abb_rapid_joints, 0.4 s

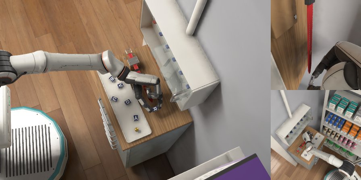R joints -11 39 86 98 -49 -119, 846 -54 65, 21 -84 -51, 97 23 3, 10, tips 20 44 176, 22 88 178, 10 64 90, -14 61 80, -31 59 73. Torso joints 577. Base. Camera 652 -423 1361, 9 33 -94, 99 -16 4
MoveAbsJ [-11.1,39.0,85.8,98.4,-48.6,-118.9], vmax, fine, tool0;
g_MoveTo 10.2;
Set_thumb [19.7,44.2,176.4];
Set_index [21.8,87.8,178.0];
Set_middle [9.6,63.6,89.5];
Set_ring [-14.2,61.2,80.4];
Set_little [-31.1,59.0,72.8];
Set_torso [577.3];
Set_base [0.0,0.0,0.0];

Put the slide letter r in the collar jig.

MoveAbsJ [-12.7,40.3,84.6,99.9,-50.3,-118.3], vmax, fine, tool0;
g_MoveTo 0.0;
Set_thumb [20.3,51.7,174.5];
Set_index [22.8,80.4,175.8];
Set_middle [9.6,63.7,89.8];
Set_ring [-14.8,61.1,79.5];
Set_little [-30.6,58.9,72.9];
Set_base [0.1,-0.2,0.0];
